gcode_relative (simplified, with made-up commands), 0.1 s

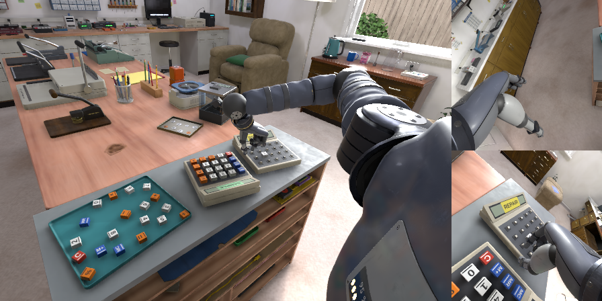R 282 -598 76, 0 -1 -100, -61 -79 1, 10, tips 15 29 124, 16 65 125, 6 44 74, -10 40 66, -21 40 59. L 503 197 294, 0 0 -100, -100 0 0, 96, tips 15 12 123, 21 -106 124, 4 -106 125, -13 -107 122, -28 -104 102. Base. Camera 255 123 534, 13 -83 -55, -98 -19 6

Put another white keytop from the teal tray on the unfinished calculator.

T1 G91 G1 X17.6 Y12.3 Z-0.5 A-0.1 B0.1 C3.5 S12.5
T1 M100 (thumb) 0.0 -3.8 0.9
T1 M100 (index) -1.4 4.1 1.0
T1 M100 (middle) 0.2 -0.1 1.3
T1 M100 (ring) 0.0 -0.4 1.4
T1 M100 (little) -0.4 -0.3 1.3
